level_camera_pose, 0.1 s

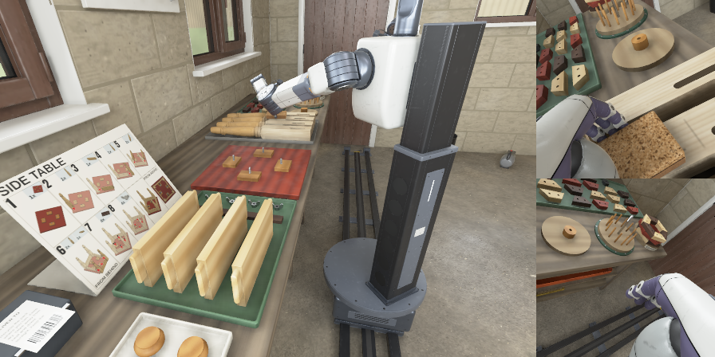R 546 221 1602, 0 100 0, -41 0 91, 96, tips 15 -12 123, 21 106 124, 4 106 125, -13 107 122, -28 104 102. L 33 440 1577, 26 97 -6, -23 0 -97, 56, tips 16 -10 124, 21 -81 125, 5 -80 125, -12 -79 122, -28 -77 109. Base. Camera 1284, -2 47 88, 100 3 0
R636555651500600500459500591096t500500500i500500500m500500500r500500500l500500500 L508610644526597494477500403056t500500500i500500500m500500500r500500500l500500500 B500500500

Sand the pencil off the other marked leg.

L518612642526596494477500403041t500456488i499523496m500512498r500507499l500501500
